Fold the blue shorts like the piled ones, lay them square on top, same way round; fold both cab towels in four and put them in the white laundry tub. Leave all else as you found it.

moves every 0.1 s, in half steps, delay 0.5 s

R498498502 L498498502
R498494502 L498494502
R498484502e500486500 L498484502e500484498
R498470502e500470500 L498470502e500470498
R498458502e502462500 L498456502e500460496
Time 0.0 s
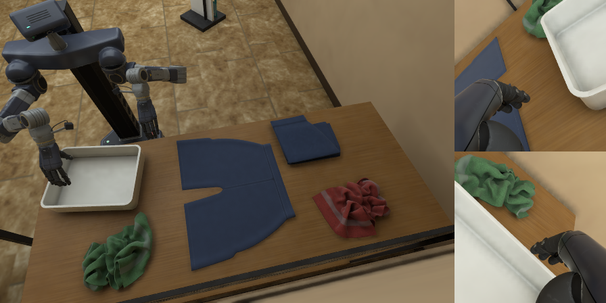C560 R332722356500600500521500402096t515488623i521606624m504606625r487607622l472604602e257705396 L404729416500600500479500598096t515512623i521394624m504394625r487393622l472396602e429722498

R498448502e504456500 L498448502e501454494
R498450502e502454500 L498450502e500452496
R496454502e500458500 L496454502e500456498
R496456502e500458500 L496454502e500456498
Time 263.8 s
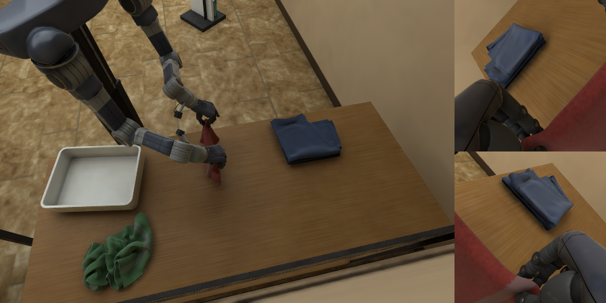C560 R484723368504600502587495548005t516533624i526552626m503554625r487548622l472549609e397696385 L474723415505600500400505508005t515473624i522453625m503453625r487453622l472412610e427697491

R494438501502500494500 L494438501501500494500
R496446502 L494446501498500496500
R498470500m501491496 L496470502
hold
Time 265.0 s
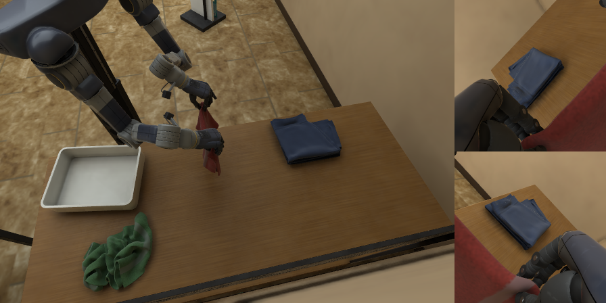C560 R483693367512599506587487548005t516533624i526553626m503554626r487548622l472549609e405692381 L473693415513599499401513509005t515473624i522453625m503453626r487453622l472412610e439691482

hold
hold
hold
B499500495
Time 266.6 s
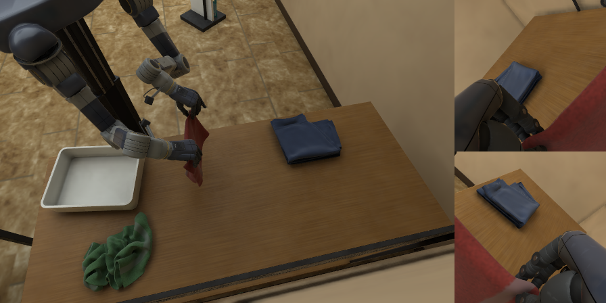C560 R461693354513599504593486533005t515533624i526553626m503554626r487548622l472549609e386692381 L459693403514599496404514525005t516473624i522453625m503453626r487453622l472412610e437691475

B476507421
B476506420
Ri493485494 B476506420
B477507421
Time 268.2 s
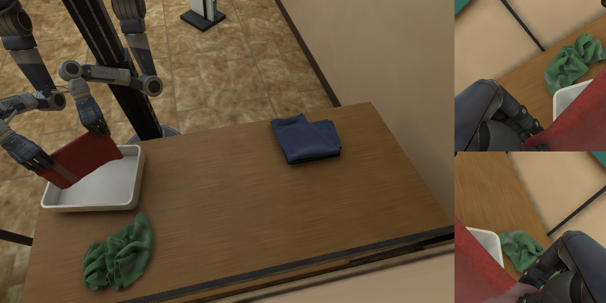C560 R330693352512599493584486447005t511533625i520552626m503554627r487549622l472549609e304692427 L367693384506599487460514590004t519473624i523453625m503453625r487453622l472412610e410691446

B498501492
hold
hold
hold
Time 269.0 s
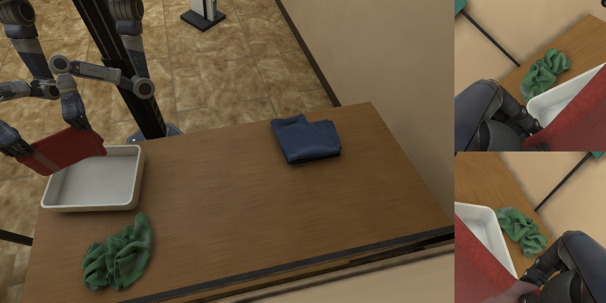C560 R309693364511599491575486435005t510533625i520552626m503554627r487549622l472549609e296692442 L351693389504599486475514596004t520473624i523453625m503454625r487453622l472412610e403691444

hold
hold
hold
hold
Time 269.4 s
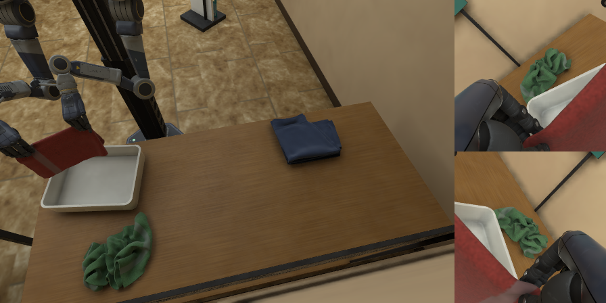C560 R309693364511599491575486435005t510533625i520552626m503554627r487549622l472549609e296692442 L351693389504599486474514596004t520473624i523453625m503454625r487453622l472412610e403691444

hold
hold
hold
hold
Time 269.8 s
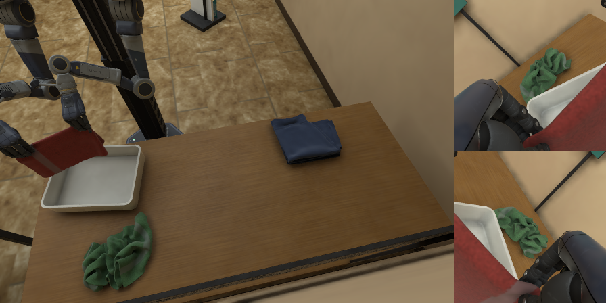C560 R309693364510599491575486435005t510533625i520552626m503554627r487549622l472549609e296692442 L351693389504599486474514596004t520473624i523453625m503454625r487453622l472412610e403691444

hold
hold
R502498502
hold
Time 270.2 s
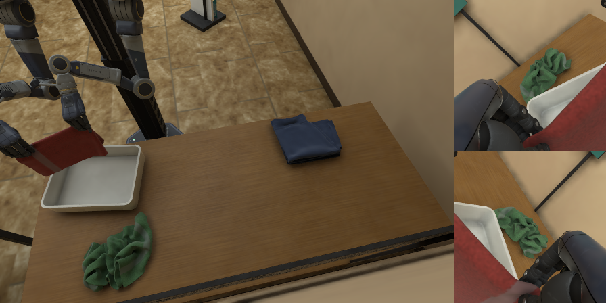C560 R309693364510599491575486435005t510533625i520552626m503554627r487549622l472549609e296692442 L351693389504599486474514596004t520473624i523453625m503454625r487453622l472412610e403691444

hold
hold
hold
hold
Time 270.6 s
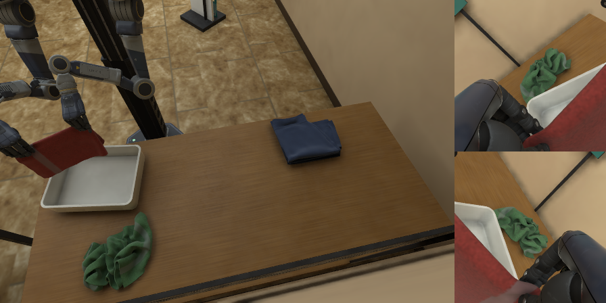C560 R309693364510599491575486435005t510533625i520552626m503554627r487549622l472549609e296692442 L351693389504599486474514596004t520473624i523453625m503454625r487453622l472412610e403691444

hold
R509500509498512500500 L519500490500512500500
R521502514498522502500 L534502477498522498500
R527502516498526502500 L540504475498526498500
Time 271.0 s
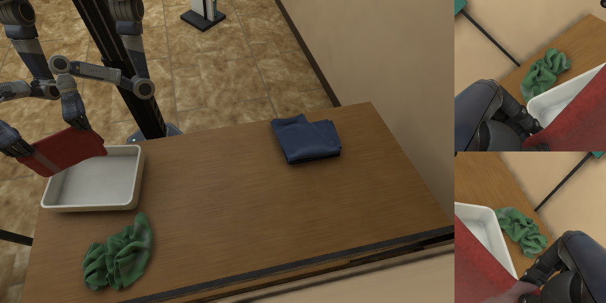C560 R310693364510599491575486435005t510533625i520552626m503554627r487549622l472549609e296692442 L351693389504599486474514596004t520473624i523453625m503454625r487453622l472412610e403691444

R527502516498526502500 L538504475498528498500
R525502516496526502500 L538502475498526498500
R523504516496526502500 L536502473498526498500
R523504516498526500500 L536504473498526498500
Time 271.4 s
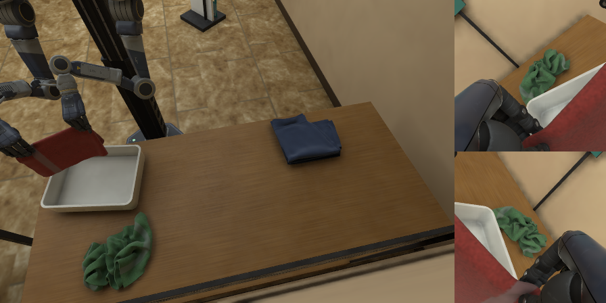C560 R310694364510599490572486432005t510533625i520552626m503554627r487549622l472549609e296693444 L352693388503599486478514597004t520473624i523453625m503454625r487453622l472412610e404691445

R523502516498526500500 L536504475498526498500
R525502516498528502500 L536502475496526498500
R523508516496526502500 L534506477496524498500
R513530511496514502500 L523530488498516498500
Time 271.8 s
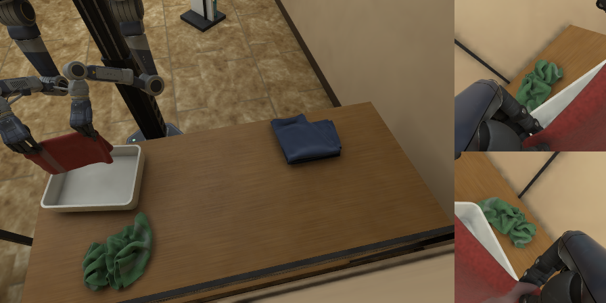C560 R315694367506599486557485419005t510533625i520551626m503554627r487549622l472549609e299696452 L361694382502599485498515599004t520472624i523453625m503454625r487453622l472412610e411694452

R501554508 L508554501
R495566508 L499566508
R495564510 L499564512
R496552522 L498552524
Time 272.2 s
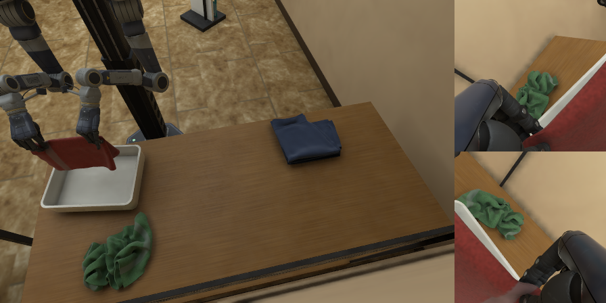C560 R320695370503599484542484411005t509533625i520551626m503554627r487549622l472549609e300698460 L367695376501599484516516597004t521472624i523453625m503454625r487453622l472412610e415695456

R495540534 L499540534
R495534540 L501534540
R497532540 L501532540
R497532538 L499534540
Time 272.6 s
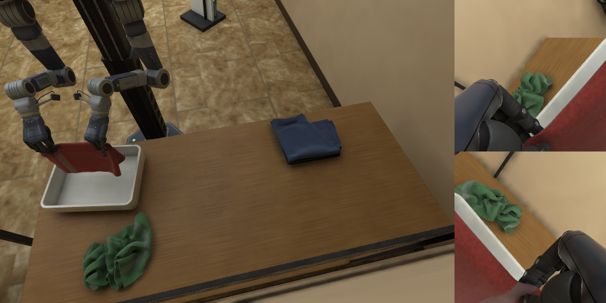C560 R323704371501598482534483407005t509533625i520551626m503554627r487549622l472549609e299699469 L371704373500598483525517595004t521472624i523452625m503454625r487453622l472412610e413697466

R495532536 L499534536
R496530524 L500528524
R497526512 L501524512
R498526506 L501524506
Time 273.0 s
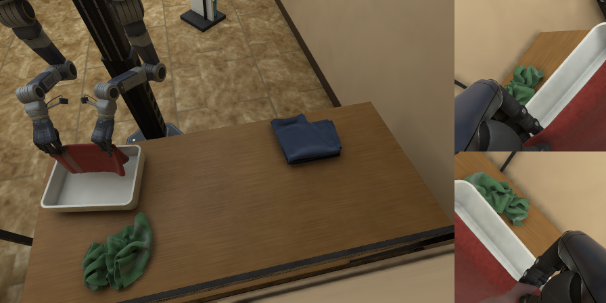C560 R322715377501598482534483407005t509533625i520551626m503554627r487549622l472549609e297699481 L371715379500598482525517595004t521472624i523452625m503454625r487453622l472412610e407699480

R498524504 L502524504e485496513
R498514504 L502514504
hold
hold
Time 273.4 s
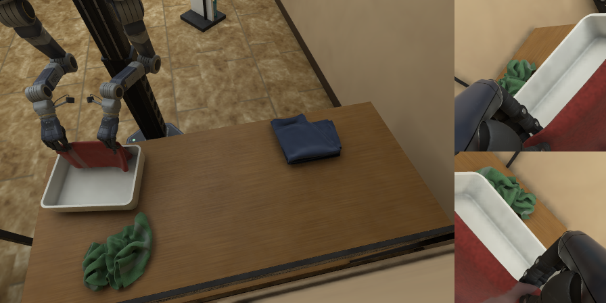C560 R322722385501598482534483408005t509533625i520551626m503554627r487549622l472549609e295697490 L370723387501598482525517595004t521472624i523452625m503454625r487453622l472412610e400698492

hold
hold
hold
hold
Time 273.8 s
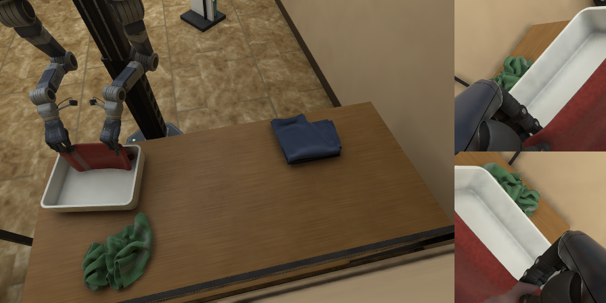C560 R322727385501598482534483408005t509533625i520551626m503554627r487549622l472549609e295697493 L370727388501598482525517595004t521472624i523452625m503454625r487453622l472412610e397697495

hold
hold
hold
hold
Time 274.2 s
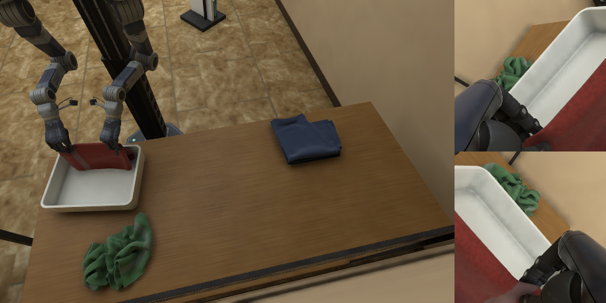C560 R322727386501598482534483408005t509533625i520551626m503554627r487549622l472549609e295697493 L370727388501598482525517595004t521472624i523452625m503454625r487453622l472412610e397697495

hold
hold
R497488508 L501486508
R497478516 L501478516
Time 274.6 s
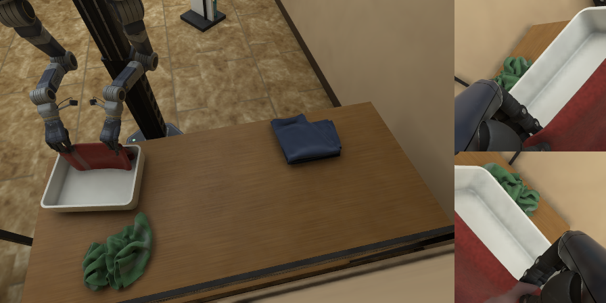C560 R322727386501598482534483408005t509533625i520551626m503554627r487549622l472549609e295697493 L370727388501598482525517595004t521472624i523452625m503454625r487453622l472412610e397697495

R496484520 L500484520
R496494520 L500494520
R498500520 L500498518
R499502516 L501500516
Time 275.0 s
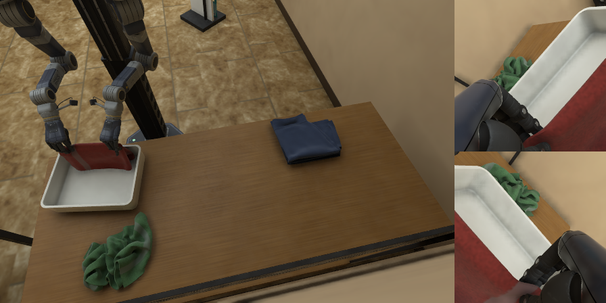C560 R322727386501598482534483408005t509533625i520551626m503554627r487549622l472549609e295697493 L370727388501598482525517595004t521472624i523452625m503454625r487453622l472412610e397697495

R497506508 L501504510
R498512502 L502510502
R498514498 L500514498
R499514494 L501514494
